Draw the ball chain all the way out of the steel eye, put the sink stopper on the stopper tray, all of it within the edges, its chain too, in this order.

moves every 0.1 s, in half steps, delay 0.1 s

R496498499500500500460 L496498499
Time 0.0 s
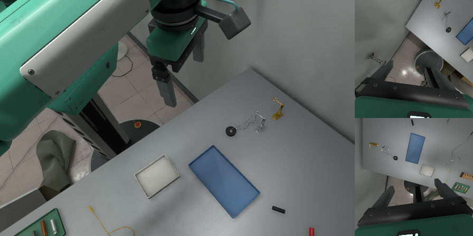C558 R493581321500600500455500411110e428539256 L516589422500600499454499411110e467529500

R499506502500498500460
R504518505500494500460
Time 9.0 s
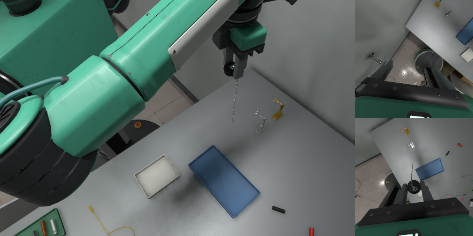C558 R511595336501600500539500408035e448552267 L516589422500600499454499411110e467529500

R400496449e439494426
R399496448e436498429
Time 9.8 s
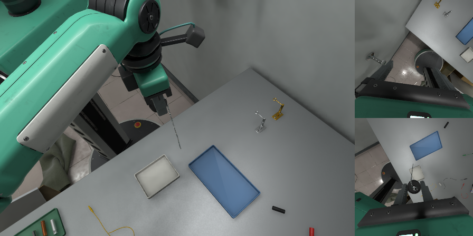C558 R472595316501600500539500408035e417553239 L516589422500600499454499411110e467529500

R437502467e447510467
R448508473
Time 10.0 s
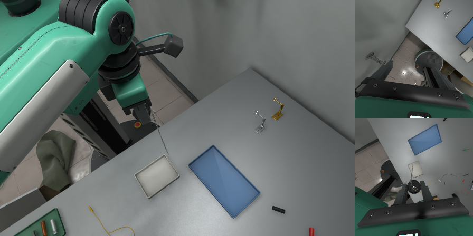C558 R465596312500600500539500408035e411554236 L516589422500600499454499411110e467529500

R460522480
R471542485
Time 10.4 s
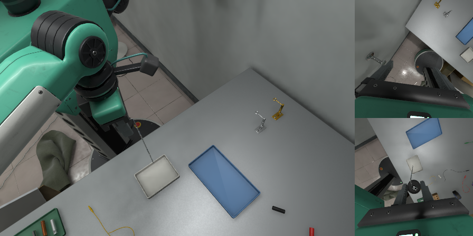C558 R457603308500600500539500408035e406559231 L516589422500600499454499411110e467529500

R494596498e506542489
R497604500e510550487
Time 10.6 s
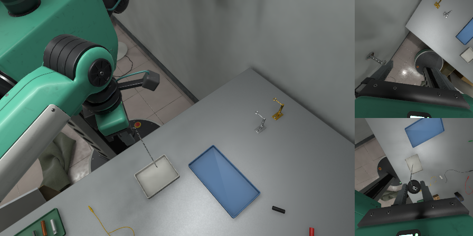C558 R457612308500600500539500408035e406564230 L517589422500600499454499411110e467529500

R497606500e514556491
R498608499e513556492
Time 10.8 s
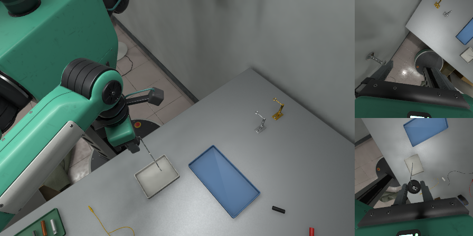C558 R457624308500600500539500408035e408570229 L516589422500600499454499411110e467529500

R498608499e514556495
R497608500e514560495
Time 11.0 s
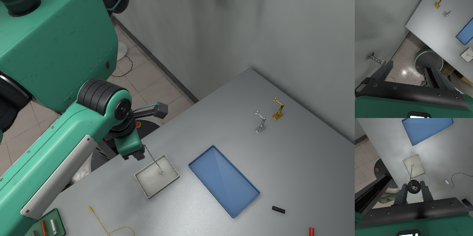C558 R457636308499600500539500408035e409576228 L516589422500600499454499411110e467529500

R496606499e514560501
R496608499e513560502
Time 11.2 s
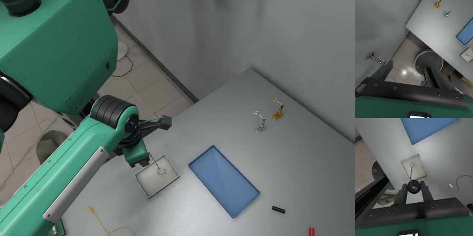C558 R457648308499600500539501408035e411582228 L517589422500600499454499411110e467529500

R494606498
R491604496
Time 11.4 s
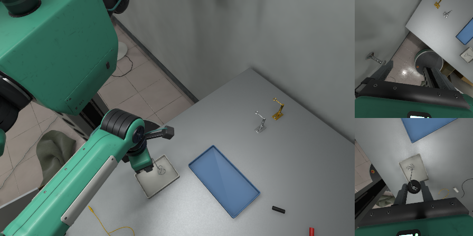C558 R456660308499600500539500408035e412589228 L516589422500600499454499411110e467530500

R480596487
R472588481
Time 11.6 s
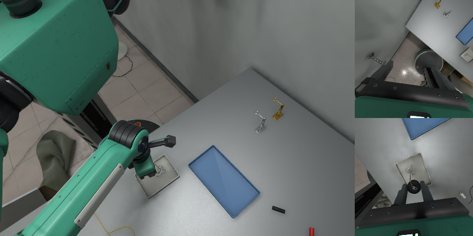C558 R456671307499600500538501408035e411595228 L517589422500600499454499411110e467530500

R477568485
R488546493
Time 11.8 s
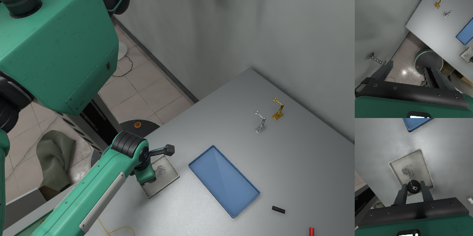C558 R453680305500600501538501408035e409600227 L516589422500600499454499411110e467530500

R497526498
R498510499
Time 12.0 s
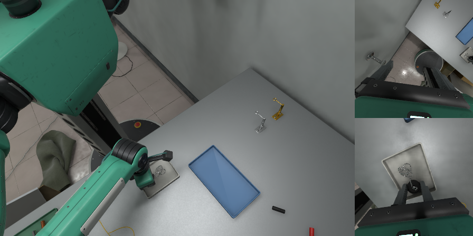C558 R452684305500600501538501408035e408602227 L516589422500600499454499411110e467530500

hold
hold
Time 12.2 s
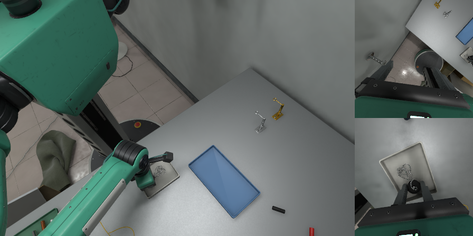C558 R452685305500600500538500408035e408602227 L516589422500600499454499411110e467530500

R497502500500500500515
hold
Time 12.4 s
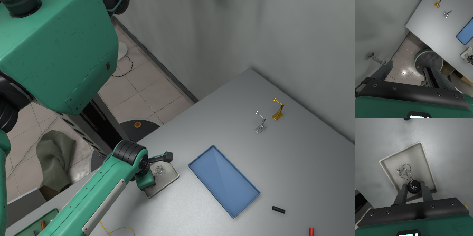C558 R452685305500600500538500408041e408602227 L516589422500600499454499411110e467530500

hold
hold
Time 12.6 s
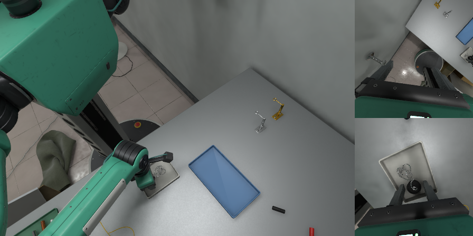C558 R452685305500600500538500408050e409602227 L517589422500600499454499411110e467530500

R498496499
R498486499e502488501
R497472500e501476498
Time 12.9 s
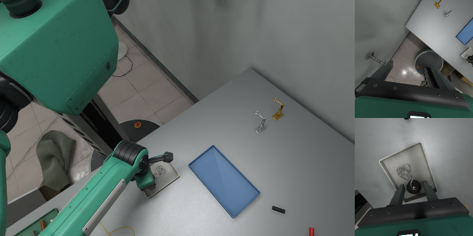C558 R452684304500600500538500408050e408601227 L516589422500600499454499411110e467529500

R499448502
R499428502
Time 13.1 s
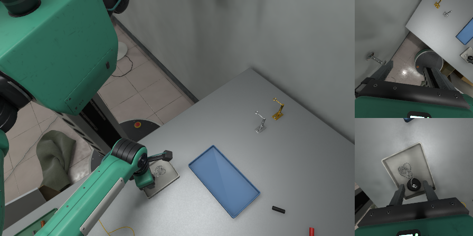C558 R452677305500600500538500408050e408598227 L516589422500600499454499411110e467529500

R500410500
R498408499
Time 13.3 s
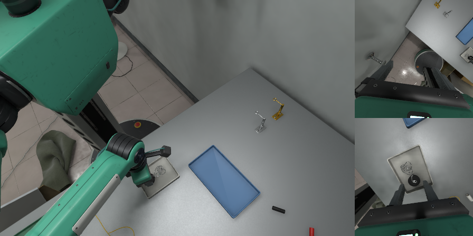C558 R452670304500600500538500408050e407593226 L516589422500600499454499411110e467529500

R497418500
R499438502
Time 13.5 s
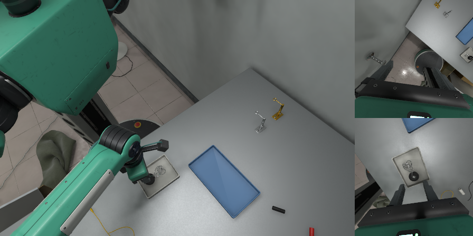C558 R452661304500600500539500408050e406588226 L516589422500600499454499411110e467529500

R499460502
R498476499
